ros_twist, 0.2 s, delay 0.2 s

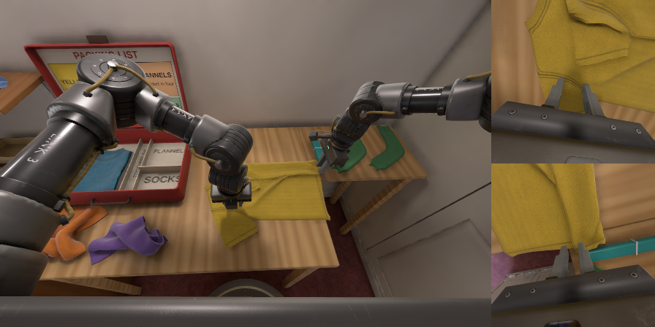R 556 -276 57, -1 14 -99, 100 4 0, 20. L 413 41 53, 14 0 -99, 4 -100 0, 35. Base. Head 0 52. Camera 126 0 628, 62 0 -79, 0 -100 0

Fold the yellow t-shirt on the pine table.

right_twist: {linear: {x: -0.088, y: 0.014, z: 0.011}, angular: {x: -0.06, y: 0.00, z: 0.00}}
right_gripper: {position: 0.022}
left_twist: {linear: {x: -0.047, y: -0.008, z: 0.016}, angular: {x: 0.04, y: 0.05, z: -0.48}}
left_gripper: {position: 0.032}
cmd_vel: {linear: {x: 0.000, y: 0.000}, angular: {z: 0.00}}
head: {pan: 0.00, tilt: 0.00}
